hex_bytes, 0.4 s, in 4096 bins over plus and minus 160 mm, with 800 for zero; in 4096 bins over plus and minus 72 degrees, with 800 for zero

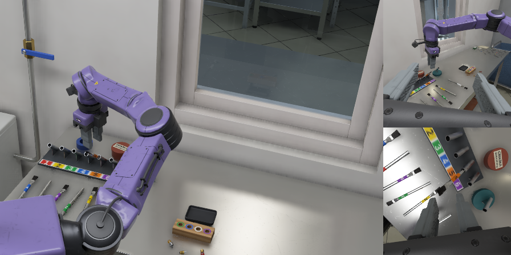R -223 1075 1528, 1 99 13, 58 -11 81, 32. L -527 901 1278, 90 7 42, 41 18 -90, 94. Camera 1243, 3 55 83, 100 -6 0

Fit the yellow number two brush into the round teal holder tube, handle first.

7766CF83F89B81246BA93800800800800800800000
